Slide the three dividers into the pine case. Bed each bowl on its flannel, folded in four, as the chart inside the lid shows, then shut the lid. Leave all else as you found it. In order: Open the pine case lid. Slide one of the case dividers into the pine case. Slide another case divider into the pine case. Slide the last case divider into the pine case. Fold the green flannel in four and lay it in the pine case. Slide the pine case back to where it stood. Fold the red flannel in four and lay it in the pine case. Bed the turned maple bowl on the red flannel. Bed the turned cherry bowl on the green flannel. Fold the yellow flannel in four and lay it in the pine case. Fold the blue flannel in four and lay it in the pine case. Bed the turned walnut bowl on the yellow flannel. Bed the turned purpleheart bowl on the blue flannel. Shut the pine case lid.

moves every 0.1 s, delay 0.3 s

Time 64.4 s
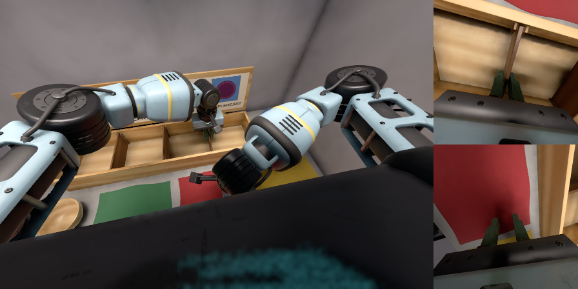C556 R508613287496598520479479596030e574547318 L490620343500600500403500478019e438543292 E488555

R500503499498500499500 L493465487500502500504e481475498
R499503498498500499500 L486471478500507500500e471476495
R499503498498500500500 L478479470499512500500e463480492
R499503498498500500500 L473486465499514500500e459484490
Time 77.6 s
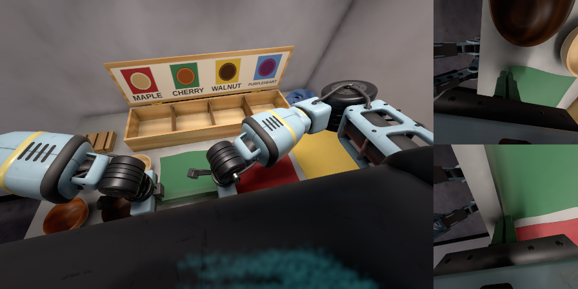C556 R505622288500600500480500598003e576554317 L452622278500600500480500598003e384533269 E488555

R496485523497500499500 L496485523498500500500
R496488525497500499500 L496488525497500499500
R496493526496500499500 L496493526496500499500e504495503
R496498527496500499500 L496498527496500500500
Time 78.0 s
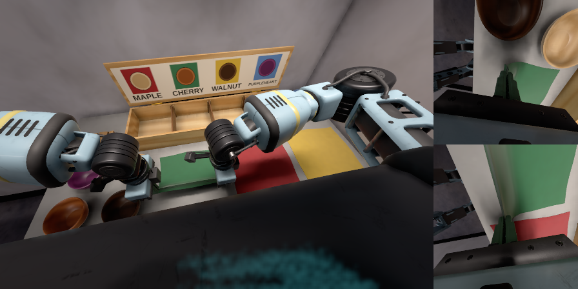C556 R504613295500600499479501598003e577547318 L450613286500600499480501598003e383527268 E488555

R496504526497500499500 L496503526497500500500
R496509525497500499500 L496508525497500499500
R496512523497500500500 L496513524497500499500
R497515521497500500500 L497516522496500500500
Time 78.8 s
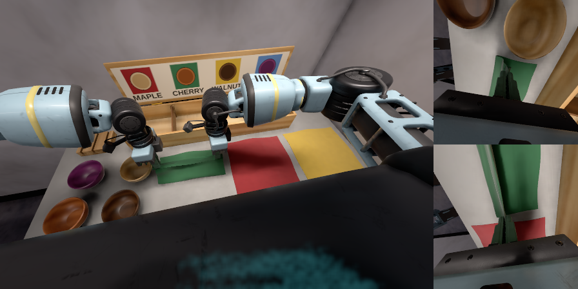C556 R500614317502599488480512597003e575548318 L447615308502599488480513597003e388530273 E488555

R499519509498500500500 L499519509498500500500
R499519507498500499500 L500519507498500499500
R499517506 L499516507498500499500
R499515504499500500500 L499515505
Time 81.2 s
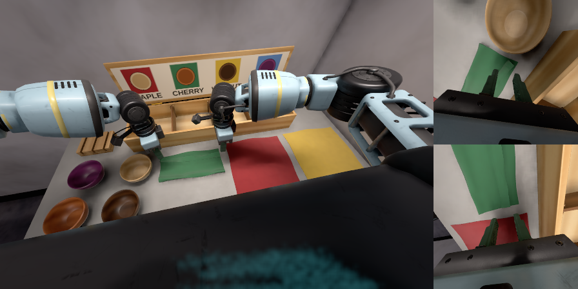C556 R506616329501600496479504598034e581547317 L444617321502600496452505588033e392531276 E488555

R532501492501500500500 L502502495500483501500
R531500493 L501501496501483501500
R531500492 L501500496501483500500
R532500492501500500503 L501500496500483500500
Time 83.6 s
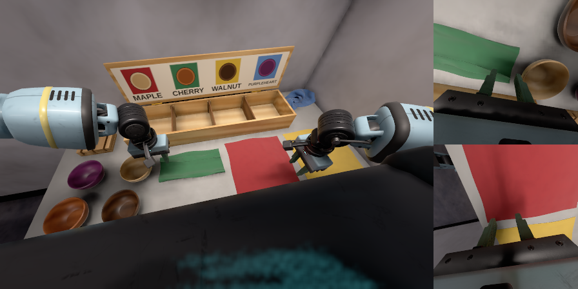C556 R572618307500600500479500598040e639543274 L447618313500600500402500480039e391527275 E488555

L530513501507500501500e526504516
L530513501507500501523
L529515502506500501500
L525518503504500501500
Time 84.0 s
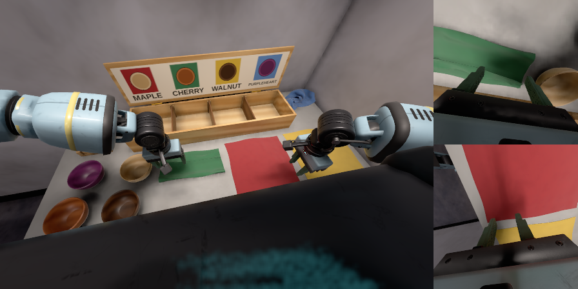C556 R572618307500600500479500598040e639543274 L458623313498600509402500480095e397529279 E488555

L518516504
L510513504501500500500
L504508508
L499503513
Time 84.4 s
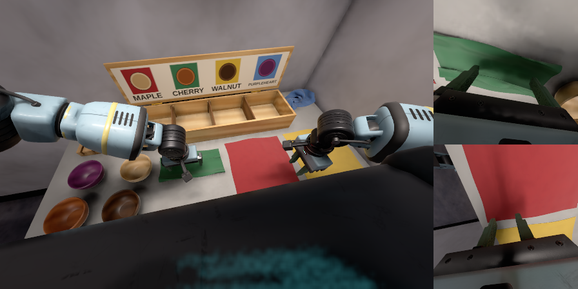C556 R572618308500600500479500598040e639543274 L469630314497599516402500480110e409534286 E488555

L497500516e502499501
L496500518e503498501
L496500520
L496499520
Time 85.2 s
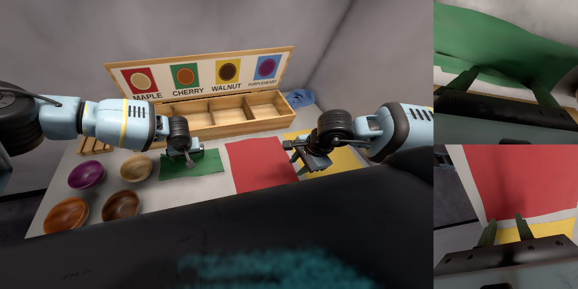C556 R572618308500600500479500598040e639543274 L469633327497599516402500480110e413538288 E488555

L498493512
L499485507
L500476501e497482499
L500471497
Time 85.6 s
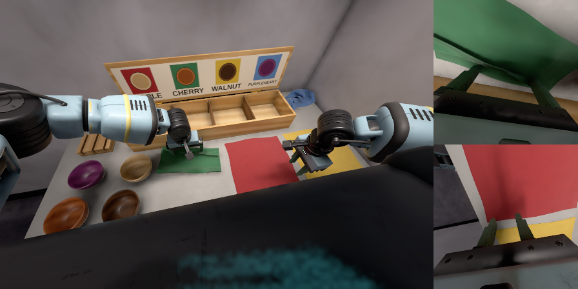C556 R572618308500600500479500598040e639543274 L467632335496599516402500479110e414540288 E488555

L500480496
hold
hold
hold
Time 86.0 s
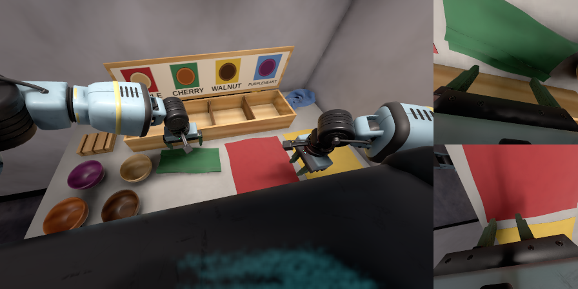C556 R572618307500600500479500598040e639543274 L467622335497599517402500480110e413533288 E488555

hold
hold
R495500501 L499500499500504500495
R488500502500500500496 L497500499499508501486
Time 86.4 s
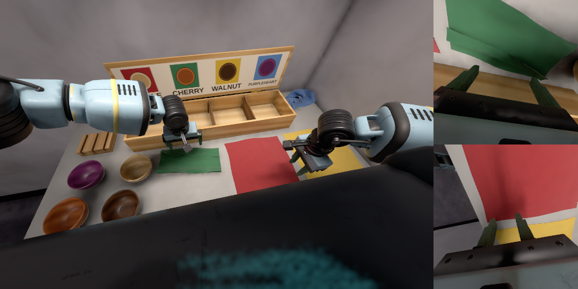C556 R572618307500600500479500598040e639543274 L467621334497599516402500480110e413532287 E488555

R480499502e489499520 L494500498498512501500
R475498503501500500497e486498524 L493500497498516502491
R473498504 L493499496498518502500
R473499503 L493499496497518502491
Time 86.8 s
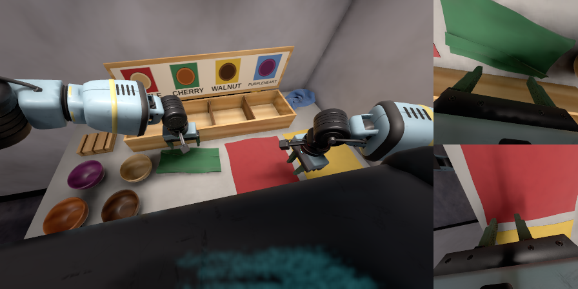C556 R569618308500600500479500598036e638544276 L466621334497599516401499488096e412532287 E488555

R473499503 L493500496497518502500
R474499504501500501495 L492500496498517502491
R473499504 L492500496498517502500e495497498
R473498503 L492499497497518502491e496496498
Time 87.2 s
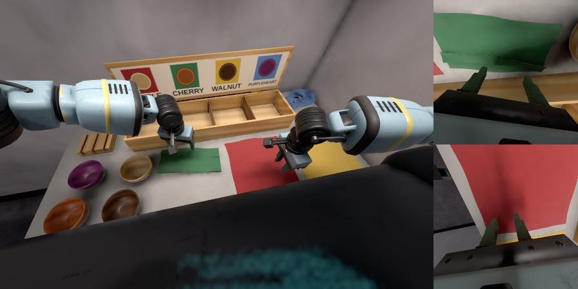C556 R557618309500600501479499598034e630544287 L463621333498599513401496515078e409532286 E488555

R473498503 L492499497497518502500
R473498504501500500495 L492499497498518502491
R473499504e475499520 L493500496498518502500
R473499504 L493500496498517502491
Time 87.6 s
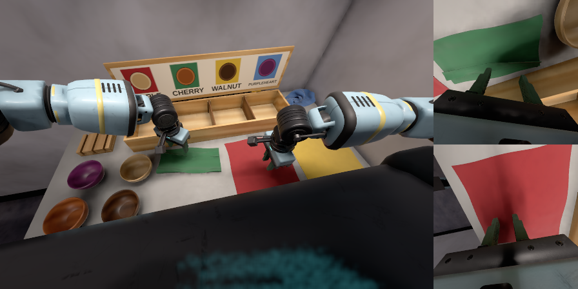C556 R545617310499600502480498598029e621545297 L460621331498600509409494541060e407531285 E488555

R474499503 L493499496497517502500
R474500503501500500495 L493500496497518502492
R473501504 L493502496498518501500
R473502504501501501500 L493504494499518500493e494498497
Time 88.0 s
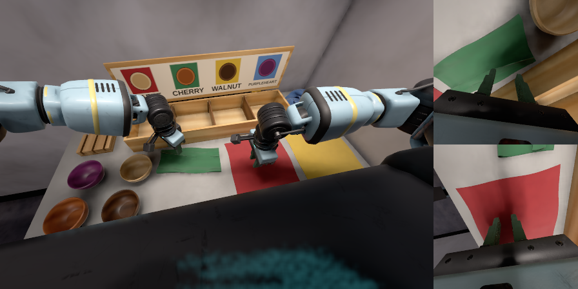C556 R533616312500600502480498598024e610545305 L456621329497600507424493564042e404531284 E488555

R474504505500503501500 L494504493500518500500
R474506505500504500495 L494504494500518500492
R474506505501503500500 L494506493500518500500
R474507505501503500497e474503508 L494507493500518500492
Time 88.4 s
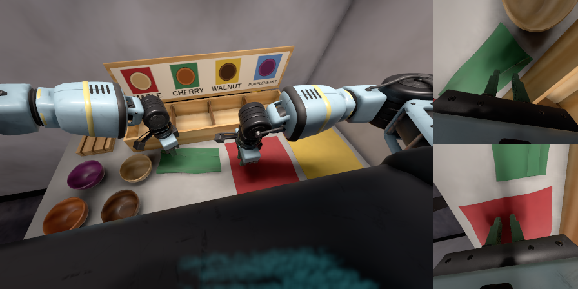C556 R522617313499600503481497598019e599547311 L453622326497600505444494583027e402531282 E488555

R475507505501503500500 L494506493500517500500
R475507505501503500500 L495505493500517500496
R475508505501504501500 L495508493500518500500
R475508505501504501497 L495511494500517500500
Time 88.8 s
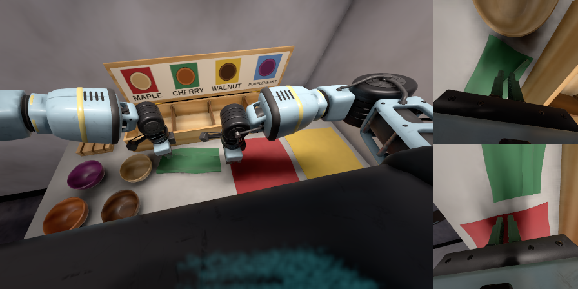C556 R510620316500600504486496599011e588550315 L451624324498600506469494595011e399532281 E488555

R476509505501503500500 L497515497500510500500
R479510505501503500500 L499516499e503507502
R482513504501503500500 L500511499e503503502
R486515503
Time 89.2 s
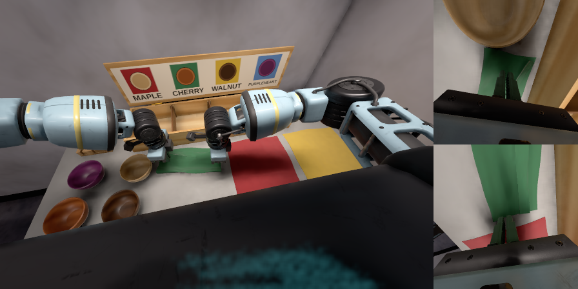C556 R499623318500600505492495600005e576552317 L449628321500600506494494600005e396534279 E488555

R492515501
R497513500
R500510500 L500502500
R500507500 L500505500
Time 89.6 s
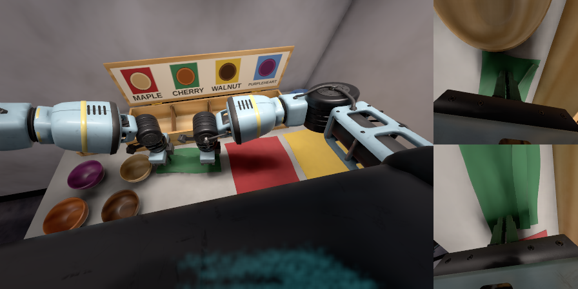C556 R492629319500600506495494600005e567556317 L449632321500600506495494600005e396536279 E488555

R500505500 L500505500
R500503500 L500504500
R500502500500500500497 L500503500500500500497
hold
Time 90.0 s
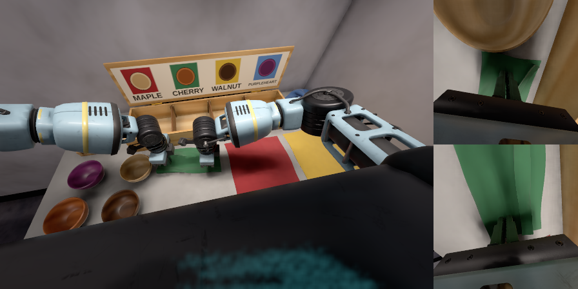C556 R491633319500600506495494600005e566559317 L449633321500600506495494600005e397537280 E488555

L500503501500500500505
R501502501500500500507
hold
hold
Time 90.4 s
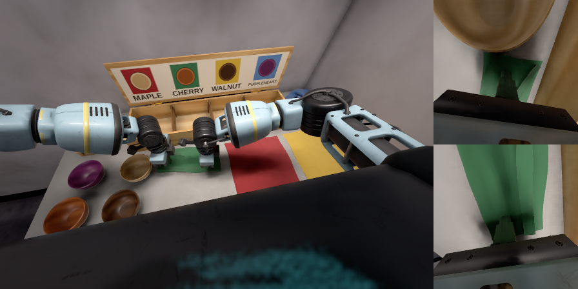C556 R491633319500600506495494600000e566559317 L449634321500600506495494600000e397537280 E488555

hold
R502502497500499500500 L500502494500499500500
R503502494500498500500 L501502488500497500500
R504502490500496500500 L503502482500496500500
R506502487500494500500 L505502477500495500500
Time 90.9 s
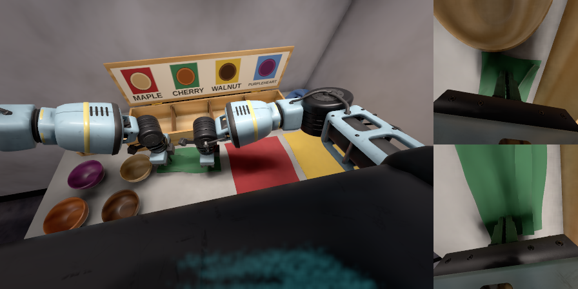C556 R491633319500600506495494600004e566559317 L449633321499600506495494600004e397537280 E488555

R507502485500493499500 L506502473500493500500
R507502485500493499500 L506502471500493500500e497498498
R505502487499494500500 L504502475499494500500e498498499
R504502490499496500510 L503502482499495500510e499500499
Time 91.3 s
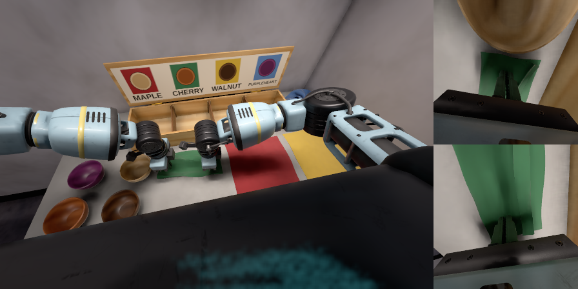C556 R493633316499600506489494599004e568559317 L450633314499600506489494599004e395537279 E488555

R502502496500498500500
R501502502500499499521 L500502500500499500519
R500502505499500499500 L499502504499500500500
R499502506498500499515 L499502506497500499515
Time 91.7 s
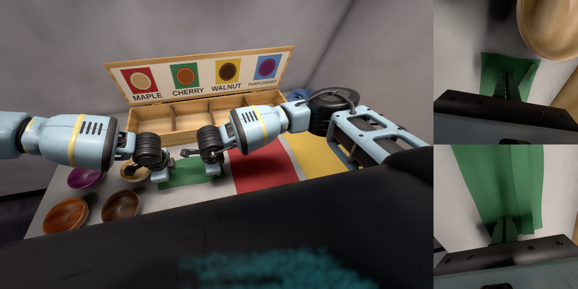C556 R495633310498600506480494598005e570559316 L453633304499600506480494598007e394536278 E488555

R499502508498500500500 L498502508
R499502508498500500515 L498502507498500500515
R499502509 L498502508
R499502508499500499515 L499502508499500500515
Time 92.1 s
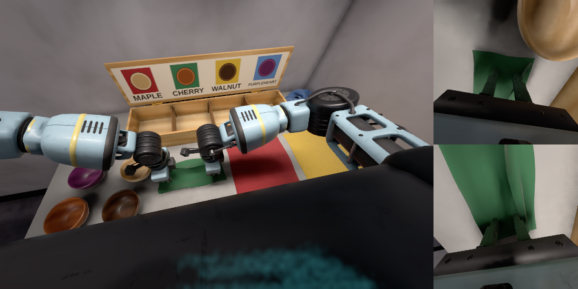C556 R494633312499600505480495598039e569559317 L452634306499600505479495598039e394536278 E488555

R499502508 L498502509
R499502508499500500515 L498502508500500500515
R499502509 L498502509500500500500
R499502508500500500509 L498502508500500500508
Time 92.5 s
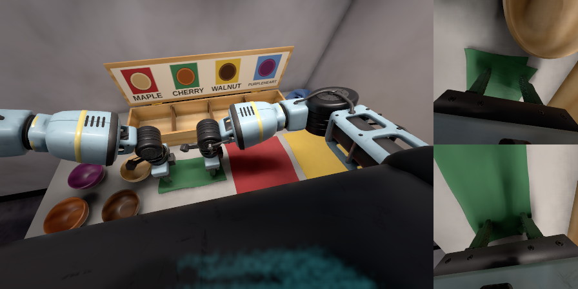C556 R494633316500600502480498598067e569559317 L452634309500600502479498598068e395537279 E488555

R499502507 L498502508
R499502505 L499502505500500500500
R500501504 L499502504
hold
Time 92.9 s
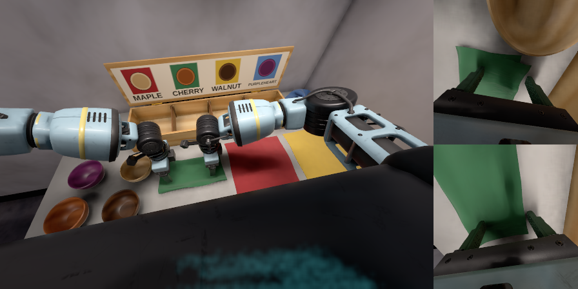C556 R493633319500600501479499598091e568559317 L451634312500600501479499598090e395538279 E488555

L500501501
hold
hold
R500498501 L500498501
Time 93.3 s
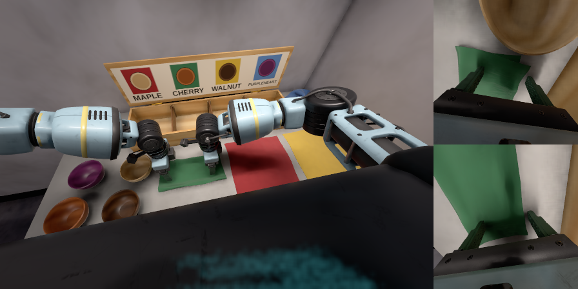C556 R493633320500600501479499598091e568559317 L451634314500600501479499598090e396538279 E488555

R500493501501500500494 L500493501501500500495
R500486501 L500486500
R501482500500500500495e502487503 L500482500500500500497e498486498
R505483501 L501486500500497500500
R511485501499500500490 L502492499500492500493
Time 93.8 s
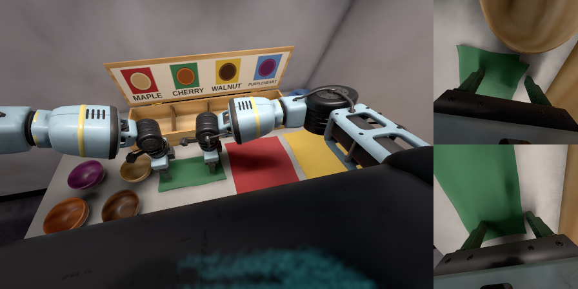C556 R493631320500600501479498598085e568558317 L451632313500600501479499598085e395537279 E488555

R518483502 L504493498499488500500
R525482503499500500494 L505490497499485500494
R530485502 L506489497500483500500
R533490500499500499494 L506489497500482500493
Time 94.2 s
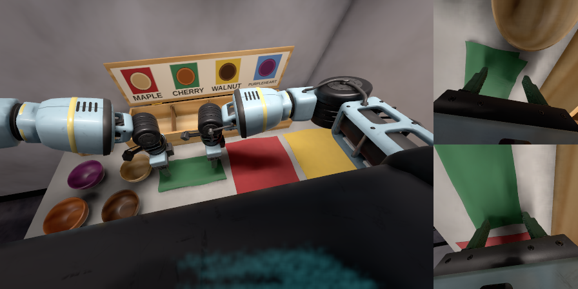C556 R496624320500600501479499598070e571553318 L451626313500600501472499596075e395533278 E488555

R534494500 L506490497499483500500
R535497500500500500494 L506491497499483500496e504493502
R536498499 L507493498499483500500e505493502
R537498499500500500494 L508495498500484500497
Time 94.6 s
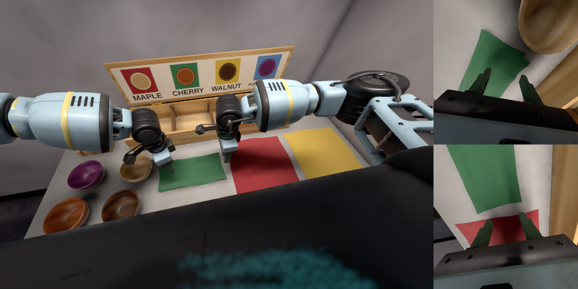C556 R510618321500600500479500598058e584549316 L454621312500600501448499585062e395531278 E488555

R536498499 L509498499500484500500
R536500498499500499494 L509501498499483500497
R536498500 L510500500500483500500
R537499501 L510500500500483500500
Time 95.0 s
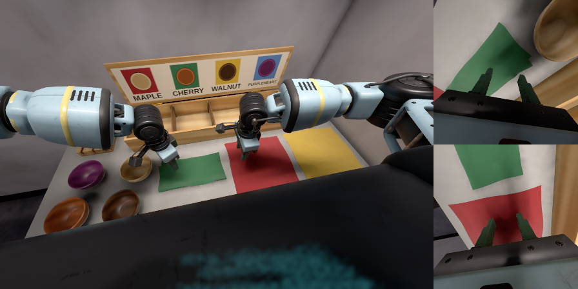C556 R526617322499600501479499598046e599547311 L457618311500600500428500569055e397528279 E488555

R537501500e530494479 L510500499500483500500
R536502501 L509500499500483500495e507497504
R536502502 L509500499500483500500
R536503502 L510500500500483500497
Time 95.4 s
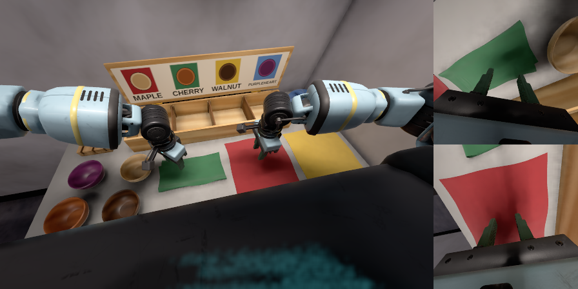C556 R542616322500600500479500598040e613546303 L461619311500600500412500548052e400529281 E488555

R536504502 L510500500500483500500
R535503502 L510500499500484500497
R529502502 L509500499500483500500
R520502501 L509500499500483500497
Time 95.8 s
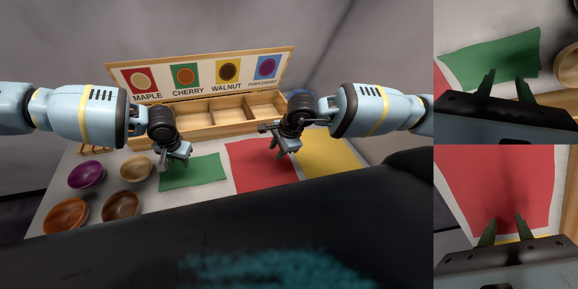C556 R558617322500600500479500598040e625544293 L466618311500600500403500523044e403529283 E488555

R510501501 L510500499500483500500e510498504
L510500499500484500500
L507500500500487500500
L505501500500491500500
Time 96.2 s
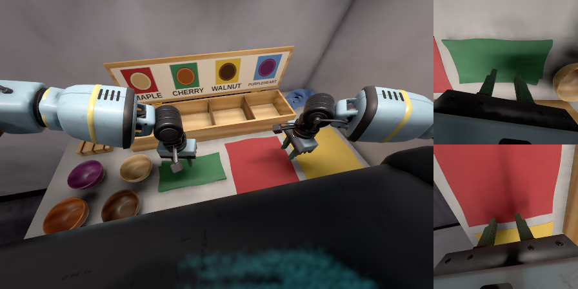C556 R569618323500600500479500598040e632543284 L470618310500600500400500498038e406529284 E488555

R500500500 L503500500500495500500
hold
hold
L502511498500500500500
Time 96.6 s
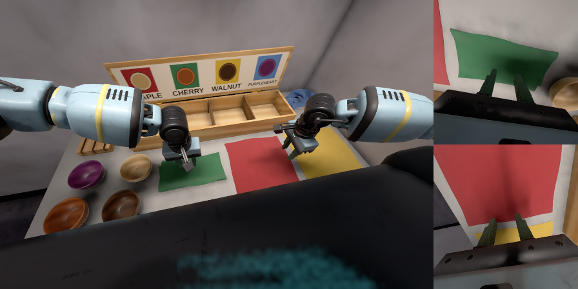C556 R569618323500600500479500598040e633543284 L473618310500600500402500480038e409529286 E488555

L504522496500499500500
L503527497
L501525499e506514503
L500521500e505510502
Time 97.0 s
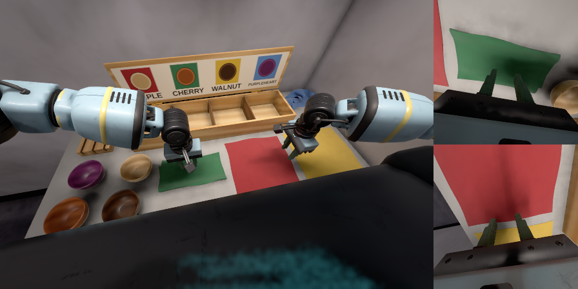C556 R569618324500600500479500598040e633543284 L474622310500600500402500479038e410530286 E488555

L500516500
L500511500
L500507500
L500503500
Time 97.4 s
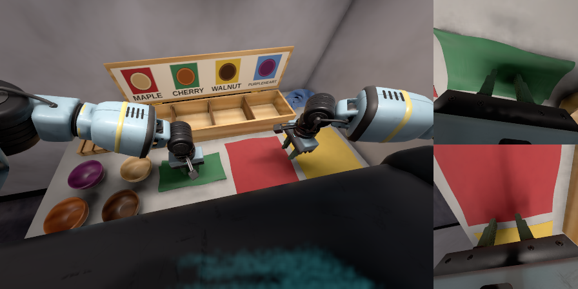C556 R569618324500600500479500598040e633543284 L474632309500600500402500479038e412537288 E488555

L500503500500500500497
L500503500500500500490
L500503500500500500490
L499503499500500500490
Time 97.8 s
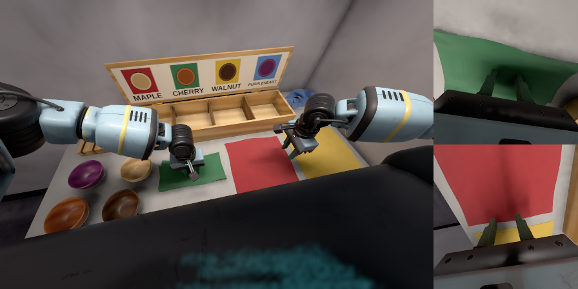C556 R569618324500600500479500598040e633544284 L474634310500600500402500479038e413539288 E488555

L499503499500500500490
L499503500499500500490
hold
hold
L499503499500500500490
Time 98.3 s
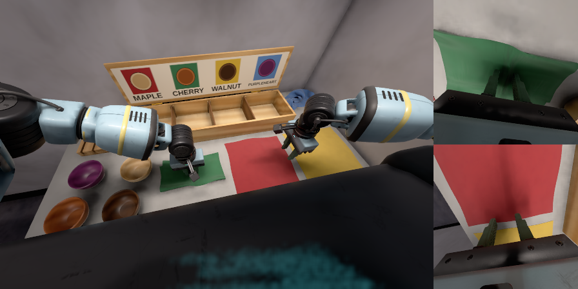C556 R569619324500600500479500598040e632544284 L474634310500600501402500479028e413539288 E488555

L499503499500500500490
L499503499500500500494
L500503500500500500495
L500503500
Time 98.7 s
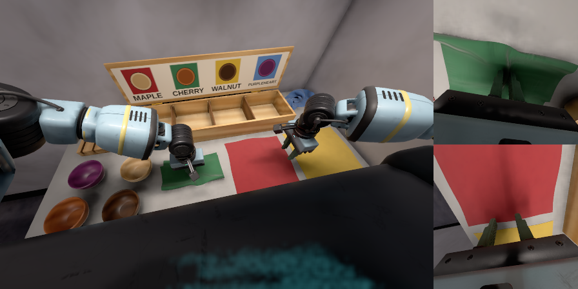C556 R569619324500600500479500598040e632544284 L474634310500600500402500479013e413539288 E488555

hold
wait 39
L500502500500500500518
hold
hold
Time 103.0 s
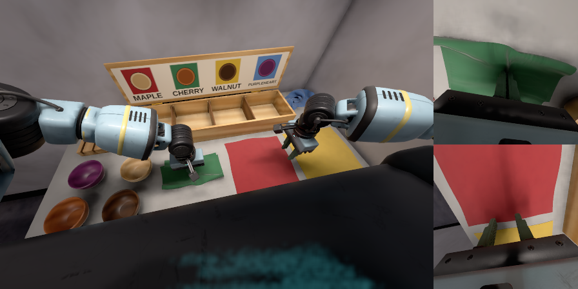C556 R569618324500600500479500598040e633544284 L474634310500600500402500479003e413539288 E488555

hold
L499502499500500500520
hold
L499502500
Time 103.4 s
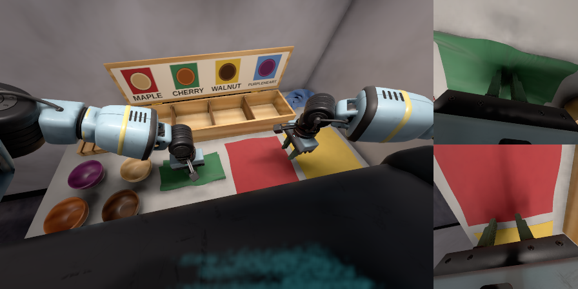C556 R569618324500600500479500598040e632543284 L474634310500600500402500479020e413539288 E488555

hold
L499498500499500500503
L499492500
L500487497500500500510
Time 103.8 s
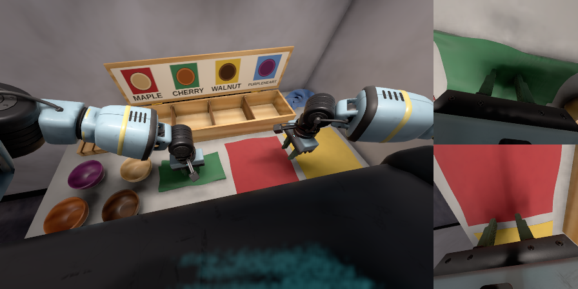C556 R569618324500600500479500598040e632544284 L474634310500600501402500479039e413539288 E488555

L502486491
L503489483500500500510
L504493476e500491500
L504498477
